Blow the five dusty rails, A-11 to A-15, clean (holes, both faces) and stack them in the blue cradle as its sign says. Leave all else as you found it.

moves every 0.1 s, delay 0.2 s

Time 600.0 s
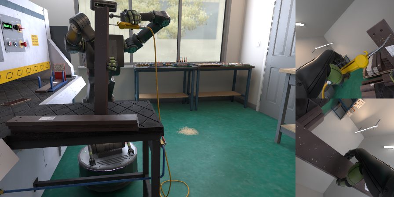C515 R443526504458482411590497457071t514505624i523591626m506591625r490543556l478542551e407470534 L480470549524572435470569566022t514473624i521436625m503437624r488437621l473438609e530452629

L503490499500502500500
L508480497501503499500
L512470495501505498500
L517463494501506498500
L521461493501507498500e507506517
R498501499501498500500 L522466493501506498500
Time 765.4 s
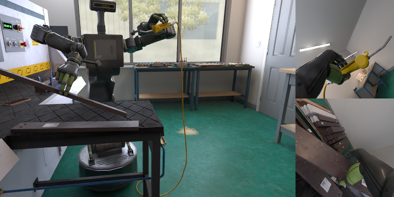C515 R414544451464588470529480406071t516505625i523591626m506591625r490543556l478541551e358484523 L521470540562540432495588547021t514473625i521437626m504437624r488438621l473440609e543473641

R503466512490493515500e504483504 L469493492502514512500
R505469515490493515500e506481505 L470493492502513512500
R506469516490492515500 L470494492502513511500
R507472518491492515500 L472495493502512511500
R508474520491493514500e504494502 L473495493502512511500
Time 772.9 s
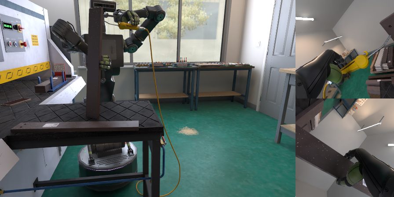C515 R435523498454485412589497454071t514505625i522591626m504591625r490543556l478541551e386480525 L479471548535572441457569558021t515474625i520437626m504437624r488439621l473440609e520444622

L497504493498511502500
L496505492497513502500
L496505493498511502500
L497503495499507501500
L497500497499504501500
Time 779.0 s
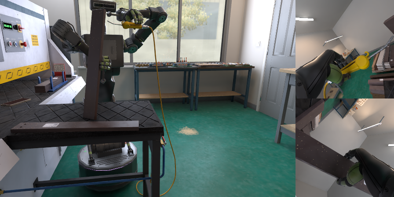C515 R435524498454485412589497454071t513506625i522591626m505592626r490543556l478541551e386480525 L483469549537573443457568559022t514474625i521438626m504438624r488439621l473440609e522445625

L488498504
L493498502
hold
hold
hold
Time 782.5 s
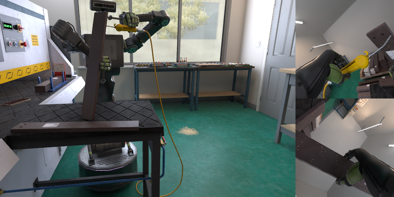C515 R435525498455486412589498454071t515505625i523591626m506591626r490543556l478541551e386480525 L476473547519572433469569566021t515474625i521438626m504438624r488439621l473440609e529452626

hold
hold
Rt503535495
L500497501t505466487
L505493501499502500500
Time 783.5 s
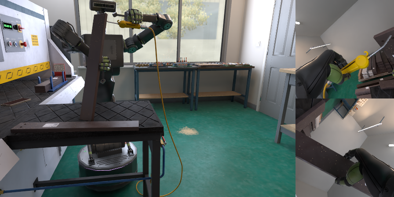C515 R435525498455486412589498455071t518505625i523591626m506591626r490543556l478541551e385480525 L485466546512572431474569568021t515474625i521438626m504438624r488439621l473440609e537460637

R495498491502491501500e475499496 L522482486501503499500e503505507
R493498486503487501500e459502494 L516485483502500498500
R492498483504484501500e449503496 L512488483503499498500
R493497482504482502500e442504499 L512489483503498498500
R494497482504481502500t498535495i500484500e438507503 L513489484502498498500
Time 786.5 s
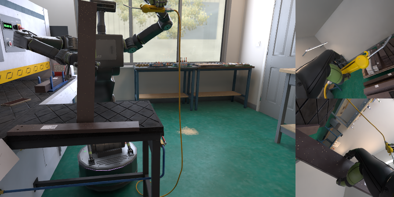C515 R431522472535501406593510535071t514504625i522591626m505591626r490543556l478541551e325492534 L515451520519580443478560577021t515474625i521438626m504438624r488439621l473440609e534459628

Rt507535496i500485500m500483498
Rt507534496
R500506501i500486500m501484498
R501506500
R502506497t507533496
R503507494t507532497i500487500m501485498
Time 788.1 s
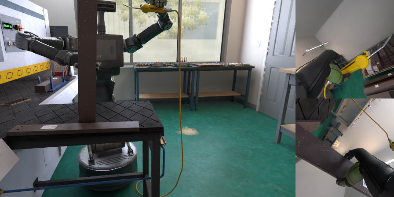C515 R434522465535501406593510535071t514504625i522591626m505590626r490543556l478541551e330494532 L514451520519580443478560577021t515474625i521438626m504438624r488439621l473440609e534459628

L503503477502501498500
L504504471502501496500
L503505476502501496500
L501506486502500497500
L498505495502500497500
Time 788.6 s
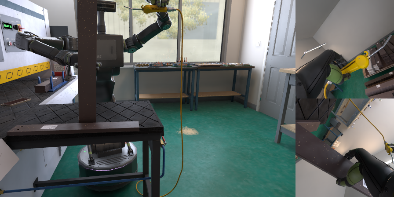C515 R434522465535501406593510535071t514504625i522591626m505590626r490543556l478541551e330494532 L517454509522581446482558579021t515474625i521438626m504438624r488439621l473440609e531459619

L497505499502500497500
L497505500501500497500e498498499
L498506500501500497500e498497500
R501506502501499502500t504532497m501485498 L498505500502500497500
L498504500502499498500
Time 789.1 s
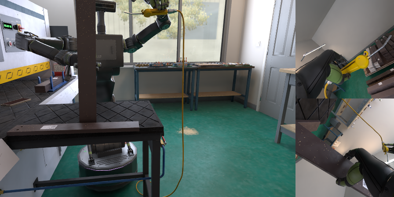C515 R434522465535501406593510534071t515504625i522591626m505590626r490543556l478541551e329494532 L516458507526581448486556581021t515474625i521438626m504438624r488439621l473440609e530458618

L497502499501499498500
L497501500501500498500
L497502500501500498500
Rt503533496m501486498 L498502500501500498500
L497502500502500498500
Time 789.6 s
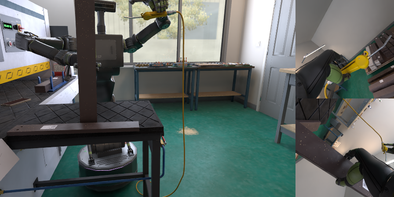C515 R434523465535501406593511535071t515504625i522590626m505590626r490543556l478541551e329494532 L516460507530582451488555583021t515474625i521438626m504438624r488439621l473440609e529458617

L497502500
L497501500501499498500
L498502500501499498500
Rt502533496 L497502500501500498500
L497502500501500498500
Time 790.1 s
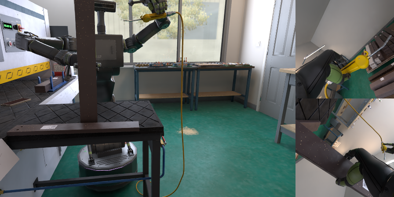C515 R434523465535501406593510535071t516504625i522591626m505590626r490543556l478541551e329494532 L515462507533582453489553584021t515474625i521438626m504438624r488439621l473440609e529457616

R502506503501500501500t501532496i501487500 L497502500502500498500
L498501500
R501505502 L498501499501499498500
L498502499501499498500
Rt501530497m501487498 L497502500501500498500
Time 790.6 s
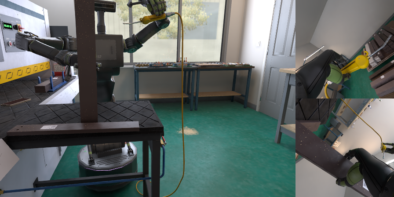C515 R434523465535501406593510535071t515504625i522591626m505590626r490543556l478541551e330494532 L514463506536582455491551586021t515474625i521438626m504438624r488439621l473440609e528457615

L497502500501500498500
L497502500501500498500
Rt501529498i501488501 L497502500502500498500
L497502500502500498500
L497501500501499498500
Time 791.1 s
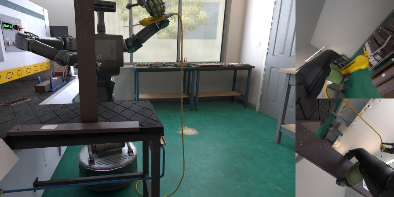C515 R434523465535501406593510535071t515504625i523591626m505590626r490543556l478541551e330494532 L513465506539582457493549587021t515474625i521438626m504438624r488439621l473440609e527457614

Rt501532496i500487500 L497501500501499498500
Rt501535496i500485500m501485498 L496501499502500497500
Rt501536495 L494502499502500496500
Ri500484500m501484498 L493502498503499496500
L493501498503499496500
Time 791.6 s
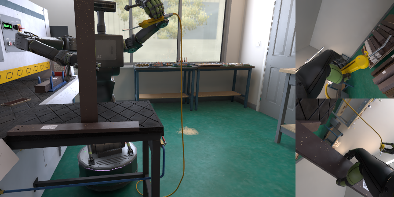C515 R434523465535502406593510535071t514504625i523591626m505590625r490543556l478541551e330494532 L511467505543581460496546589021t515474625i521438626m504438624r488439621l473440609e525456612

L493501498503500496500
L493501498502500496500
L493501498502499496500
L493502498503499496500
L493502498503499496500
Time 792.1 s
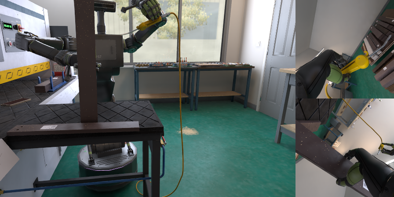C515 R434523465535502406593510535071t514504625i523591626m505590626r490543556l478541551e330494532 L508468504550579465498542591021t515474625i521438626m504438624r488439621l473440609e522454608

L493502498503500496500
Rt502534496i500485500m501485498 L494503498502500496500e491495495
L495507499502499497500
L496510500
L497514500
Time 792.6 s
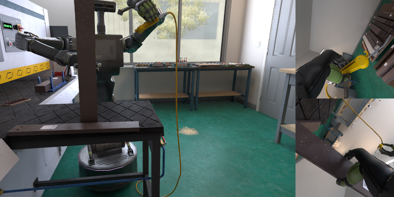C515 R434523465535501406593510535071t514504625i523591626m505590626r490543556l478541551e330494532 L505471502556577469500537593021t515474625i521438626m504438624r488439621l473440609e517452605

L499516500
L499518501
L499521502498500502500
L500530503496500506500
Rt502535496 L501540503494500509500e517519503
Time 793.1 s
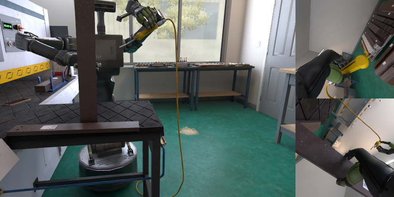C515 R434523465535501406593510535071t514504625i523591626m505590626r490543556l478541551e330494532 L504481502555578469500538593021t515474625i521438626m504438624r488439621l473440609e520456604

L502549504491499512500e520526503
L502553504489499514500e522533503
L502556505489499515500e522539503
L501555505489499516500e520542504
Rt504538494i499482499m501482497 L501555505489499516500e518544505
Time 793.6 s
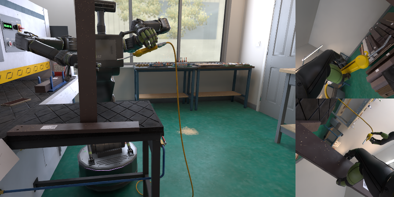C515 R434523465535502406593510535071t514504625i523591626m505590626r490543556l478541551e330494532 L504507503537581456490551585021t515474625i521438626m504438624r488439621l473440609e531471606

L501555504489499515500
L502555504489499515500
L501551504490500514500
R502504503 L501530503493500509500e504527504
Rt503536495i500483500 L500510502e500506501
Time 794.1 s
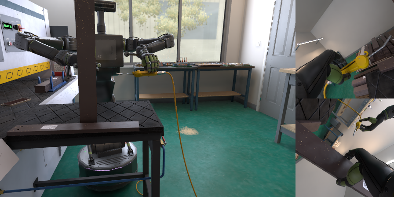C515 R434523465535501406593510535071t514504625i523590626m505590625r490543556l478541551e329494532 L505537504515579440473562574021t515474625i521438626m504438624r488439621l473440609e538498610

Rt503535495i500484499m501484497 Le499499499
Rt503534496i500485500
Rt503533496m501485498
Rt503532496i500486500 L500498500
Rt503531497m501486498
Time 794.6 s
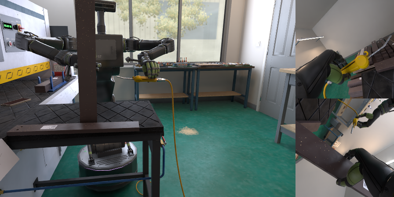C515 R434523465535501406593510535071t514504624i523590625m505589625r490543556l478541551e330494532 L505540504513577438472563573021t515474625i521438626m504438624r488439621l473440609e539499610

hold
Rt503530497i500487500 L500510501498499503500
L500531502494499509500
L501540503493499511500
L502531503494500508500e499526505
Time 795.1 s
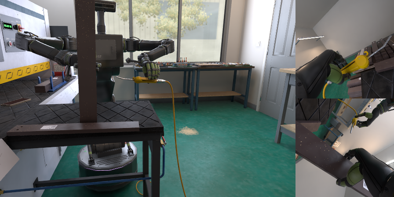C515 R434523465535501406593510535071t514504624i523590625m505589625r490543556l478541551e330494532 L505546504509576435468564570021t515474625i521438626m504438624r488439621l473440609e539505611

Rt503529497 L501516502496500505500
L499505502
hold
Rm501487498
hold
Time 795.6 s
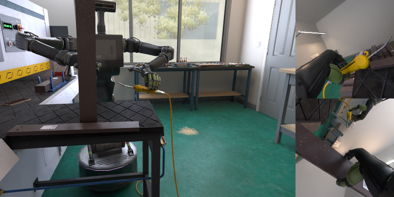C515 R434523465535501406593511535071t514503624i523590625m505589625r490543556l478541551e330494532 L505555504502572431463565566021t515474625i521438626m504438624r488439621l473440609e539513612

Rt502528498i500488500
Rt502527498m501488499
Rt502526498i500489500
Rt503527498
Ri500488500
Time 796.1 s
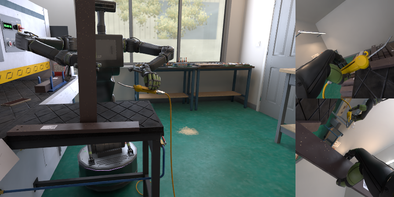C515 R434523465535501406593511535071t513503624i523590625m505589625r490543556l478541551e330494532 L505555504503572431463565566021t515474625i521438626m504438624r488439621l473440609e539513612

hold
hold
hold
Rt503525498i500489500
hold
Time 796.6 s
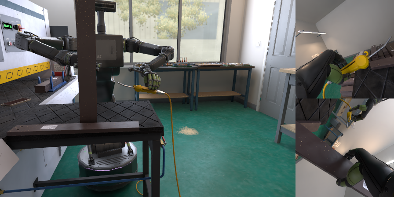C515 R434523465535501406593511535071t514503624i523590625m505590625r490543556l478541551e330494532 L505555504503572431463565566021t515474625i521438626m504438624r488439621l473440609e539513612

hold
hold
hold
Rt503524499i500490500m500489499
hold
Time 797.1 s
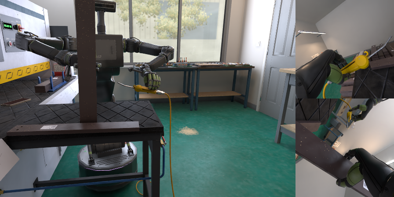C515 R434523465535501406593511535071t514503624i523590625m505589625r490543556l478541551e330494532 L505555504503572431463565566021t515474625i521438626m504438624r488439621l473440609e539513612

hold
hold
Rt503526499
hold
hold
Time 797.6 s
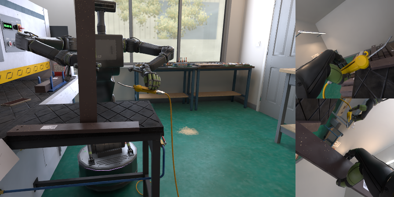C515 R434523465535501406593511535072t514503624i523590625m505589625r490543556l478541551e330494532 L505555504503572431463565566021t515474625i521438626m504438624r488439621l473440609e539513612

Rt503528497i500488500m501488498
Rt503530497i500487500m501487498
Rt503531497m501486498
Rt503529497m501487498
Rt503528498i500488500
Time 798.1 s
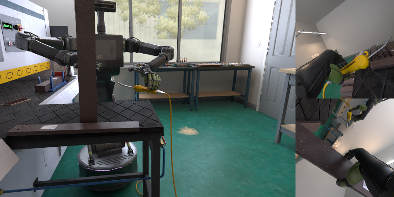C515 R434523465535501406593511535071t514503624i523590625m505589625r490543556l478541551e330494532 L505555504503572431463565566021t515474625i521438626m504438624r488439621l473440609e539513612

L500499500
Rt502526499i500489501m500489499 L500501500
Rt502525499 L500503500500500499500
L500505500501500498500
Rt503529498i500488500m501488499 L501506500501501498500
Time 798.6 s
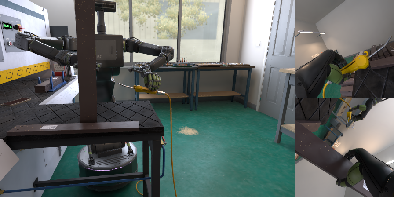C515 R434523465535501406593511535071t513503624i523590626m505589625r490543556l478541551e330494532 L505556504503572431463565566021t515474625i521438626m504438624r488439621l473440609e538514612

Rt503534496i500486500m501485498 L501506500501501498500
Rt503536496i500485500m501484498 L501505500502500498500t506465486i500515495r501506498
Rt503535496 L500502500503500497500
Rt503534496 L501498500503500496500
L501496501503500495500
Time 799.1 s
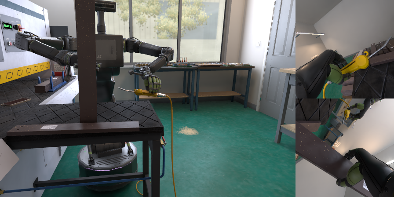C515 R434523465535502406593511535071t513503624i523590626m505589625r490543556l478541551e330494532 L506560504506575434467564569021t515474625i522437626m504438624r489439621l473440609e538514611

L501496501504500495500
Rt503533497i500486500m500485498 L501496500504501495500
L501495500504501494500
L501496501504500494500
L501495501504500495500e499489495
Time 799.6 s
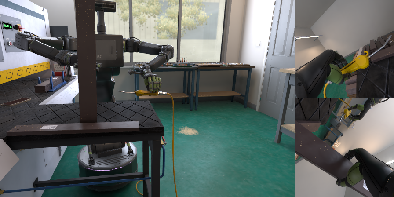C515 R434523465535502406593511535071t513503624i523590626m505589625r490543556l478541551e330494532 L507559504513578439475562574021t515474625i522437626m504438624r489439621l473440609e538510610

L501496500504500495500e498490494
L501495500503500495500e497491493
L501496500503500495500
L501496500504500495500
L501496501504500495500
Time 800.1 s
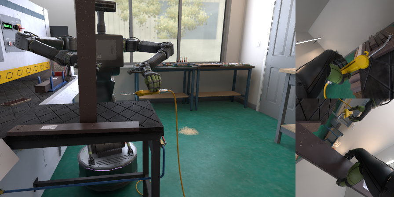C515 R434523465535502406593511535071t513503624i523590626m505589625r490543556l478541551e330494532 L508558504521580444481559578021t515474625i522437626m504438624r489439621l473440609e537505608

L500497501504500495500
L498496500503500495500
L497497499503500495500
L495498498504500495500
L495498498504500495500
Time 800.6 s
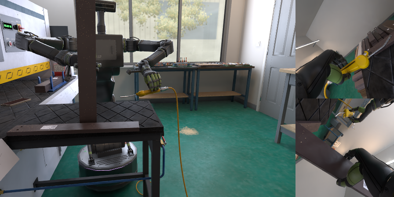C515 R434523465535502406593511535071t513503624i523590626m505589625r490543556l478541551e330494532 L508557504528582450487555582021t515474625i522437626m504438624r489439621l473440609e536502605

Rt505533497 L494498498503499495500
L494499498503499495500
L494499498503500495500
L494498498503500495500
L494499498503499496500
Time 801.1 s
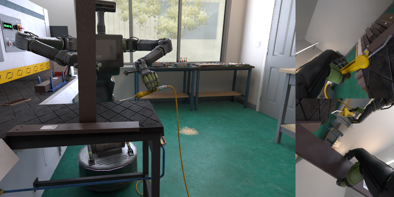C515 R434523465535501406593511535071t513503624i523590626m505589625r490543556l478541551e330494532 L506557503537582456492550586021t516474625i522437626m504438624r489439621l473440609e533499600

L494499498503499495500
L494499498503499495500e491493489
L494498498503500495500
L494498498504500495500
L494499498504499495500i498516494r500505498
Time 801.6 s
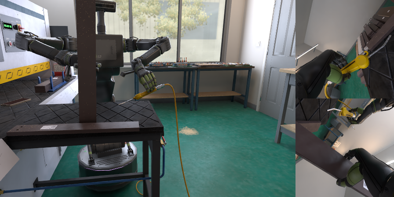C515 R434523465535501406593511535071t513503624i523590626m505589625r490543556l478541551e330494532 L503557502544581461496546589021t516474625i522437626m504438624r489439621l473440609e528497595

L494499498503499496500
L495499498503499496500
L494499498503500495500
L495498496503501495500
L496497492502502496500
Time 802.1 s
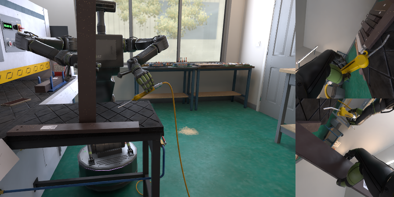C515 R434523465535501406593511535071t513503624i523590626m505589625r490543556l478541551e330494532 L501557500552579467499540592021t516473625i521437626m504438624r489439621l473440609e524495590

L501496483500506497500
Rt507533497 L505494471499511497500e495497496
L509492462497515498500e495499495
L511491457496518499500
L512491455496519499500
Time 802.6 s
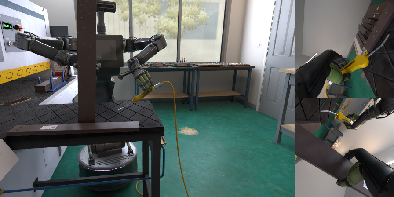C515 R434523465535501406593511535071t512503624i523590626m505589625r490543556l478541551e330494532 L502555488551576459515539591021t516473625i521437626m504438624r489439621l473440609e521494587

L512492455496519499500
L511490458496518500500
L509491463496516500500t504467487i500517494
L507492468496514499500
L506495476497511499500
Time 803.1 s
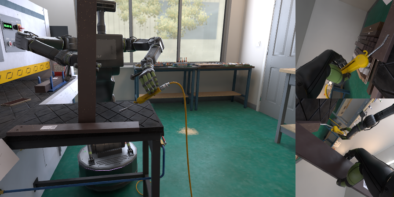C515 R434523465535501406593511535071t513503624i523590626m505589625r490543556l478541551e330494532 L508550463536572440544543579021t516473625i521437626m504438624r489439621l473440609e514500582

L504496485498507500500
hold
hold
hold
L500499501
